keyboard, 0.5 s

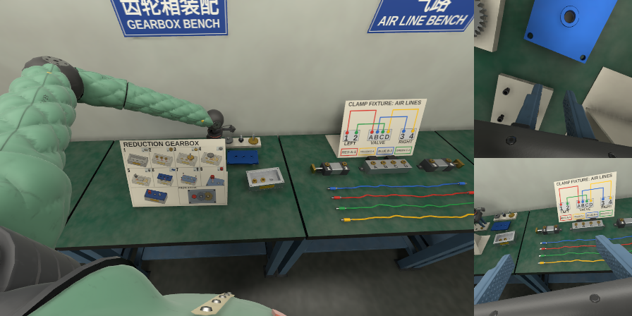R 657 217 106, -17 50 85, 98 -1 20, 110. L -102 701 682, 0 100 0, 15 0 -99, 30. Base. Head 16 47. Camera 1590, 0 74 68, 100 0 0

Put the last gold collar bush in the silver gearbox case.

L> a63 r1 w12
